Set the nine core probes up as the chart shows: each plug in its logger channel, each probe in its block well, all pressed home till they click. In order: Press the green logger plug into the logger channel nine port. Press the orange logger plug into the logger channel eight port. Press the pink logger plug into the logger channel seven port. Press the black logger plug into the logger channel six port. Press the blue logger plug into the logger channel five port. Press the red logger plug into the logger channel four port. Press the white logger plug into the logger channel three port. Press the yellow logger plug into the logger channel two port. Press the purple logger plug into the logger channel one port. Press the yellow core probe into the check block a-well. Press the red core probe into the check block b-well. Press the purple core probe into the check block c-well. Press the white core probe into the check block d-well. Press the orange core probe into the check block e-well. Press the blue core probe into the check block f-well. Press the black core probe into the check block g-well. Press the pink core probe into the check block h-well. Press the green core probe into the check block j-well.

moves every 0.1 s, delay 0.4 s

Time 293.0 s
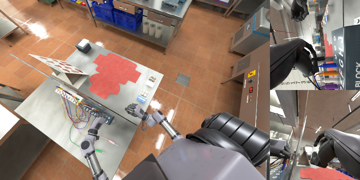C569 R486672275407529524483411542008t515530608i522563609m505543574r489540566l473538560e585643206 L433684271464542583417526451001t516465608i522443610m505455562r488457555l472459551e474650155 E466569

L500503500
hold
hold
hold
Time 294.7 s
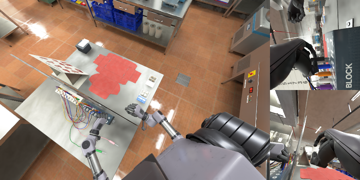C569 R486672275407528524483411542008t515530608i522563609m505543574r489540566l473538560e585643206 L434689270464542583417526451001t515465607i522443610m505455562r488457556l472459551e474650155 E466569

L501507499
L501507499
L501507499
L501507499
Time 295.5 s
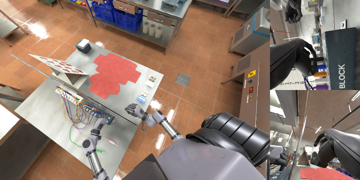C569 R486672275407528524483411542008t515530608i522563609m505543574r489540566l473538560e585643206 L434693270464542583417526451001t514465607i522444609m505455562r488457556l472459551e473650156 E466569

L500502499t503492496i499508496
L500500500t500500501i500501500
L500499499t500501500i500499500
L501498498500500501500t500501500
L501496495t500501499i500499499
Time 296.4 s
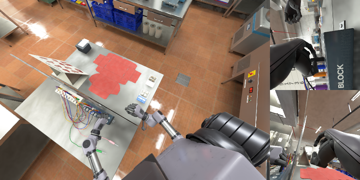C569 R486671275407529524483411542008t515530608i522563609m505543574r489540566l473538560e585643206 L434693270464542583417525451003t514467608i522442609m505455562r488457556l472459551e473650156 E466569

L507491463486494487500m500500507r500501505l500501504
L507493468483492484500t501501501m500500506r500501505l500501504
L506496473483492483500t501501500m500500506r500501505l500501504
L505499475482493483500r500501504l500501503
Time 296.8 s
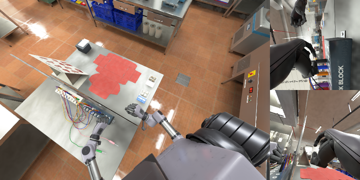C569 R486671275407528524483411542008t515530608i522563609m505543574r489540566l473538560e585643206 L436690260465546581418527449007t514469607i522438609m505456564r488458557l472460552e473647147 E466569

L504501477482493483500t501500500r500501503l500501503
L504502479482492483500m500500501l500501502
L504503481482492483500
L504504482483493484500
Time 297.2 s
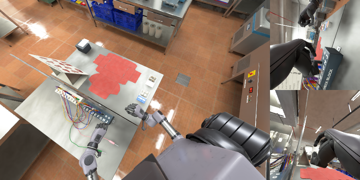C569 R486672275407529524483411542008t515530608i522563609m505543574r489540566l473538560e585643206 L440688246471572563431531434009t515470608i522437610m505456572r489459564l473461557e477641135 E466569

L503505483483493484500
L503507483482493483500
L503508484482493483500
L503510485482493483500
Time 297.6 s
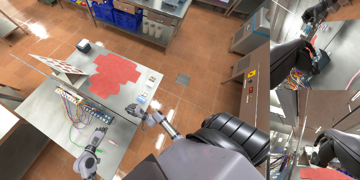C569 R486672275407529524483411542008t515530608i522563609m505543574r489540566l473538560e585643206 L442690236487591539447527420009t516470608i522437610m505456574r489460566l473462560e476640132 E466569

L503512485482492483500
L503515486482492483500
L503518487483493484500
L502519490485495486500
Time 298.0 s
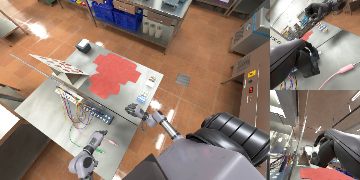C569 R486672275407529524483411542008t515530608i522563609m505543574r489540566l473538560e585643206 L444693228508599514461516409009t516470608i522437610m505456574r489460566l473462560e472639132 E466569

L501518493488496489500
L501516495494497494500
L501514497498499498500
L501511498
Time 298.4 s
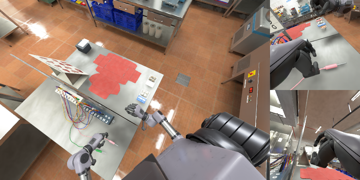C569 R486672275407529524483411542008t515530608i522563609m505543574r489540566l473538560e585642206 L446700221532594491473500404009t516470608i522437610m505456574r489460566l473462560e467641136 E466569

L500506500500500500500
hold
hold
hold
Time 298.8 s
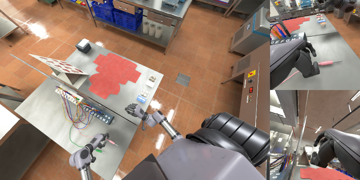C569 R486672275407529524483411542008t515530608i522563609m505543574r489540566l473538560e585642206 L447706219540590485476494403009t516470608i522437610m505456574r489460566l473462560e466643140 E466569

L509507496
L517513491500499500500
L517515491
L511514494
L505512497
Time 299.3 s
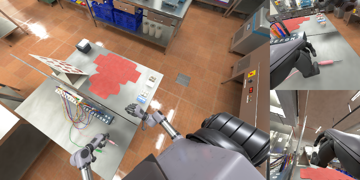C569 R486672275407529524483411542008t515530608i522563609m505543574r489540566l473538560e585643206 L447708219540590485476494403009t516470608i522437610m505456574r489460566l473462560e466644140 E466569

L503510498
L501507499
L500504500
hold
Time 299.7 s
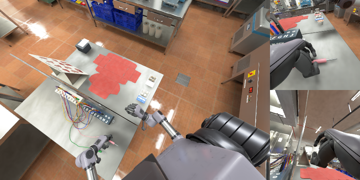C569 R486672275407529524483411542008t515530608i522563609m505543574r489540566l473538560e585642206 L453713216540590485477494403009t516470608i522437610m505456574r489460566l473462560e473644140 E466569

hold
Lt499499501i500502500
Lt499496501i499505500
hold
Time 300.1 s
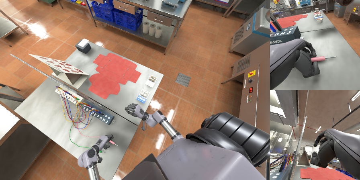C569 R486672275407529524483411542008t515530608i522563609m505543574r489540566l473538560e585642206 L454717215540590485477494403009t516470608i522437610m505456574r489460566l473462560e474644141 E466569

Lt500496500i500505500
Lt500502500i500501500
Lt501493496i500508495m500500499r500500499l500500499
Lt502484492i499516489m500500497r500500497l500500497
Lt502483491i499516489
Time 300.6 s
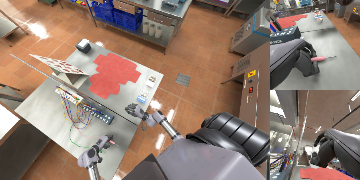C569 R486672275407529524483411542008t515530608i522563609m505543574r489540566l473538560e585642206 L454716215540590485477494403004t516467608i522441610m505456574r489460566l473462560e474644141 E466569

Lt502487495i499512494m500500497r500500497
L499498501t502490496i499509496m500500497r500500497l500500498
L498495501m500500497l500500498
L497488503m500500497r500500497l500500498
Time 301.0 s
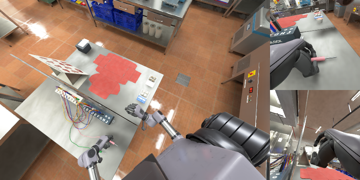C569 R486672275407529524483411542008t515530608i522563609m505543574r489540566l473538560e585643206 L454717215540590485477494403001t515466607i522444608m505456572r489460564l473462558e474644141 E466569

L496481504m500500497r500499497l500500498
L494473509501500501500
L493466514503501503500m500500497r500499498l500499498
L492460521509504508500
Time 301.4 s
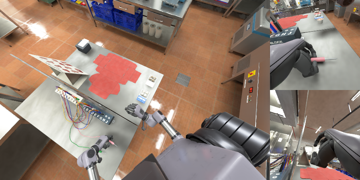C569 R486672275407529524483411542008t515530608i522563609m505543574r489540566l473538560e585643206 L453715216540590485477494403001t514466608i522444609m505456568r489460561l473462555e474644141 E466569

L492461525514506513500t503489495i499510494m500499498r500499498l500499498
L493464526517507516500m500499498
L494470526518507516500t504488494i499511493r500499499l500499499
L495475525518507516500t504485493i499514492l500499499
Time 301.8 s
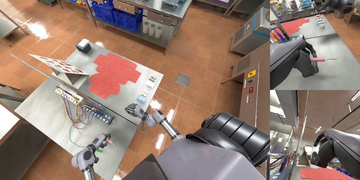C569 R486672275407528524483411542008t515530608i522563609m505543574r489540566l473538560e585643206 L451702220536592488476497403001t514466608i522444609m505456565r488459558l473462553e471643139 E466569

L496479524518506516500t504488494i499511493
L497482523518506516500t504485493i499513492r500499500
L497484523518507517500t504483491i499515490
L497487523518507517500t504485493i499513492
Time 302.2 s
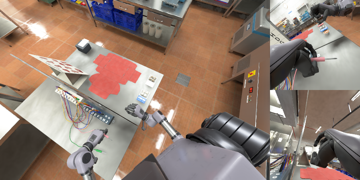C569 R486672275407528524483411542008t515530608i522563609m505543574r489540566l473538560e585643206 L447688233513599509465514407001t515466608i522444609m505455563r488458556l472461551e473643139 E466569

L497489523518507517500t505483491i499515490
L497491521518507516500t505481489i499517488
L497493520518507516500t505479487i498519486
L497496520518507516500t505478487
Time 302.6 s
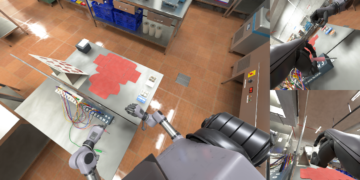C569 R486672275407529524483411542008t515530608i522563609m505543574r489540566l473538560e585643206 L444680243492593535451526417001t514466608i522444609m505455562r488457556l472460551e480645142 E466569

L498498521518507517500t506478487i499520486
L498500520518506516500
L498502519518507516500
L498505515515506514500
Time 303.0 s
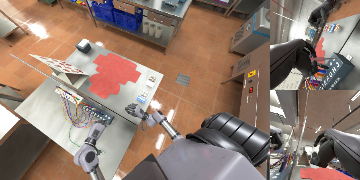C569 R486672275407529524483411542008t515530608i522563609m505543574r489540566l473538560e585642206 L442676252477579556438532429000t514465607i522444609m505455562r488457556l472460551e484646145 E466569

L498507512511504511500
L499509510506503506500t507480488i499518487
L499510508503502502500t506484491i499514490m500499499r500500499l500499499
L500508505t505489495i499510494
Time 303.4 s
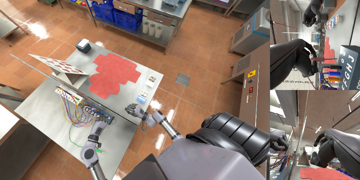C569 R486672275407529524483411542008t515530608i522563609m505543574r489540566l473538560e585642206 L441676263467552579422531446000t514465608i522445609m505455562r488457556l472460551e482646147 E466569

L500506501t504490495i499509495
Lt504490495
Lm500501501
hold
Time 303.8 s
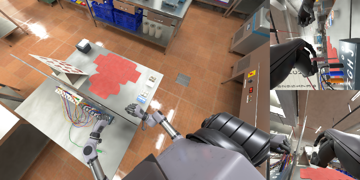C569 R486672275407529524483411542008t515530608i522563609m505543574r489540566l473538560e585642205 L440679267466542584418530452001t514465608i522444609m505455562r488457555l472460550e479648150 E466569

hold
L500502500
L500505501499500501500
L500505501
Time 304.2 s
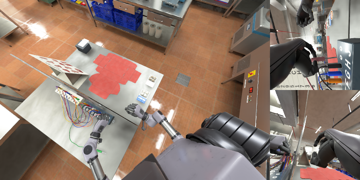C569 R486672275407529524483411542008t515530608i522563609m505543574r489540566l473538560e585642206 L440680267466542584418530452002t515466608i522444609m505455562r488457555l472459550e479648150 E466569

L500504500
L500503500
L500501500
hold
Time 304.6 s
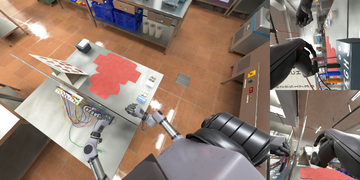C569 R486672275407529524483411542008t515530608i522563609m505543574r489540566l473538560e585643206 L440681267466542584417529452001t515466608i522444609m505455562r488457555l472459550e479648151 E466569

hold
hold
L499501500
hold
L499501501
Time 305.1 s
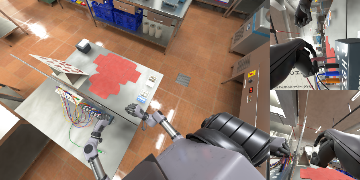C569 R486672275407529524483411542008t515530608i522563609m505543574r489540566l473538560e585643206 L440682267466542584417529452001t515466608i522444609m505455562r488457555l472459550e479648151 E466569

L499502500
L500502500
L500502500
L500503500
L500503500
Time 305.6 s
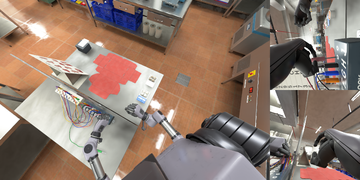C569 R486672275407529524483411542008t515530608i522563609m505543574r489540566l473538560e585643206 L440683268465542584417529451001t515466608i522444609m505455562r488457555l472459550e479648151 E466569

L501503499
L501502499
L502503499
L502503499
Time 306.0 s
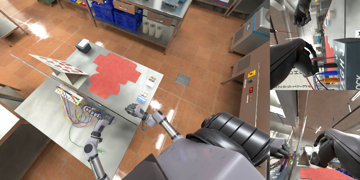C569 R486672275407529524483411542008t515530608i522563609m505543574r489540566l473538560e585643206 L440684268466542584417529451001t515466608i522444609m505455562r488457555l472459550e479648151 E466569

L501504499
L500504500
hold
hold
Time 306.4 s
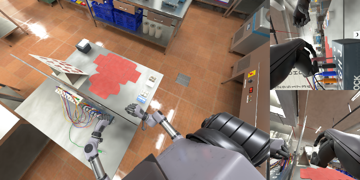C569 R486672275407529524483411542008t515530608i522563609m505543574r489540566l473538560e585643206 L440685267465542584417528451002t515466608i522444609m505455562r488457555l472459550e479648151 E466569

hold
L500502500
L500504500t503491496i499508495r500500501l500501501
L501504500t503492496
L501505499
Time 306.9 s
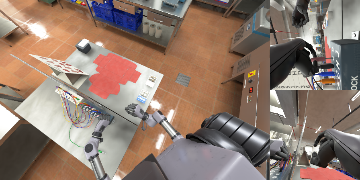C569 R486672275407529524483411542008t515530608i522563609m505543574r489540566l473538560e585643206 L441686267465542584417529451002t515466608i522444609m505455562r488457555l472459550e479648151 E466569

L501506499t504491496i499509495
L500506498t504489495i499510494
L500505499t504490496i499509495
L501506499t503492497i499507496
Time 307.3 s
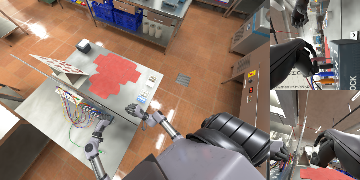C569 R486672275407528524483411542008t515530608i522563609m505543574r489540566l473538560e585643206 L441687267465542584417529452002t515466608i522444609m505455562r488457556l472460551e479648152 E466569

L501506499t504491496i499509495
L501507499t504489495i499510494
L501508499t505487494i499512493
L501508499t505486493i499513492
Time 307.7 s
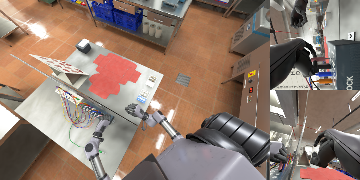C569 R486672275407528524483411542008t515530608i522563609m505543574r489540566l473538560e585643206 L441689267465542584417528452002t515466608i522444609m505455562r488457556l472460551e479648152 E466569

L501508499t506484492i499514491
L501507499
L501507499
L501507499
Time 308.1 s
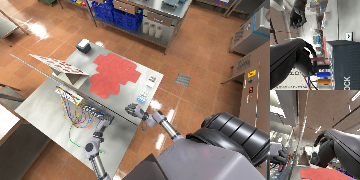C569 R486672275407528524483411542008t515530608i522563609m505543574r489540566l473538560e585643206 L441690267465542584417529452001t514466607i522444609m505455562r488457556l472460551e479649152 E466569

L501507499
L501506499
L501505499
hold
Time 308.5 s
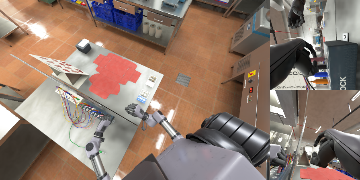C569 R486672275407528524483411542008t515530608i522563609m505543574r489540566l473538560e585643206 L441693267465542584417529452001t514466607i522444609m505455562r488457556l472460551e478649153 E466569

hold
L500502499t503492496i499508496
L500500500t501500500i500501500
L500499499t500501500i500499500
L501498498t500501500
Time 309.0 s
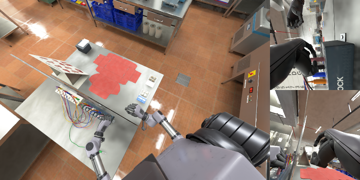C569 R486672275407528524483411542008t515530608i522563609m505543574r489540566l473538560e585643206 L441694267465542584417529452001t514465607i522444609m505455562r488457556l472460551e478649153 E466569

L501497495t500501500i500499500
L501494489
L501491479500499499500t500503500i500496500
L499490468498498497500i500496500m500500501r500501501l500500501
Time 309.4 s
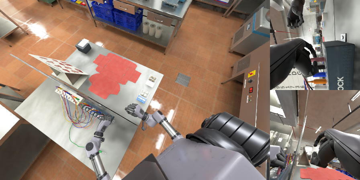C569 R486671275407529524483411542008t515530608i522563609m505543574r489540566l473538560e585643206 L441694267466543584417529451004t514467608i522442609m505455562r488457556l472460551e478649153 E466569

L496490460492496492500t501502500m500501505r500502505l500501504
L492491458487494486500i500498500m500501506r500503506l501502505
L490493461484492483500m500500506r500502507l501502506
L489496465484491482500i500499500m500500506r500501505
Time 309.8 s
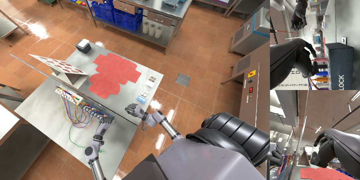C569 R486671275407528524483411542008t515530608i522563609m505543574r489540566l473538560e585643206 L441691260465543583418529450006t514469608i522440609m505455563r488457556l472460551e478647147 E466569

L489498469484490482500m500500505r500500504l500500503
L488500471483491482500l500500502
L487502472483491482500m500500502
L487504473483491483500
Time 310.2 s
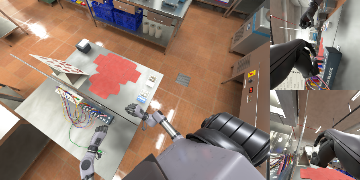C569 R486672275407528524483411542008t515530608i522563609m505543574r489540566l473538560e585643206 L438688242470565569430534437009t515470608i522437609m505456569r489460563l473462557e472638130 E466569

L487504474483491482500
L488505476484491482500
L487507477483491482500
L487509477483491483500
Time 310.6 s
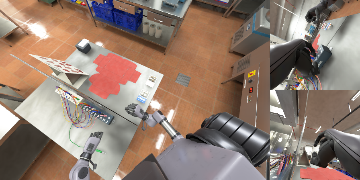C569 R486672275407529524483411542008t515530608i522563609m505543574r489540566l473538560e585643206 L433689229483587547449533421009t515470608i522437609m505456574r489460566l473462559e461629120 E466569

L487511478483491482500
L488512479483491482500
L488515480483491482500
L488518481484492483500
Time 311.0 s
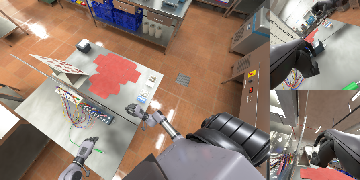C569 R486672275407529524483411542008t515530608i522563609m505543574r489540566l473538560e585643206 L429692217503597523468523408009t515470608i522437609m505456574r489460566l473462559e448620116 E466569

L490519484486493485500
L493517489489495489500
L496516493494497494500
L498515497498499498500
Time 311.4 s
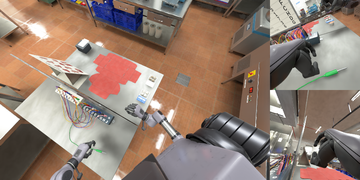C569 R486672275407529524483411542008t515530608i522563609m505543574r489540566l473538560e585642206 L425698207528596501485505401009t515470608i522437609m505456574r489460566l473462559e438616118 E466569

L499511498
L499505499
L499502500
L500501500
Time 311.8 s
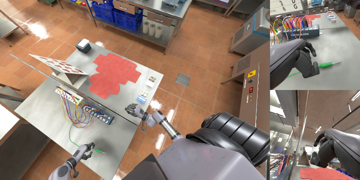C569 R486672275407529524483411542008t515530608i522563609m505543574r489540566l473538560e585643205 L422705202542591491491494401009t515470608i522437609m505456574r489460566l473462559e438622123 E466569

hold
hold
hold
L508506496500497500500
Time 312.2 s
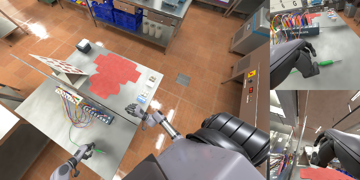C569 R486672275407529524483411542008t515530608i522563609m505543574r489540566l473538560e585642206 L422708202541591491491494401009t515470608i522437609m505456574r489460566l473462559e439625125 E466569

L516513492499494500500
L517516492499495499500
L512515495
L506512499
L503509500
